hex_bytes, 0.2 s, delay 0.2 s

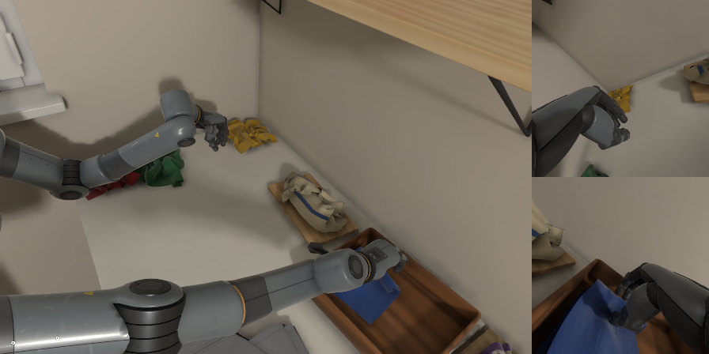R 283 698 518, 31 93 22, 76 -38 53, 33, tips 17 22 124, 26 71 125, 6 71 125, -15 72 121. L -124 615 889, 7 99 12, -49 14 -86, 10, tips 17 -33 124, 25 -60 125, 6 -60 125, -14 -61 121. Camera 740, 2 64 77, 100 -3 0

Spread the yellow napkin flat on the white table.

802859781800800800888800800800800800800800800800800800800800800800800800800E29800800800800800800800800800800800800
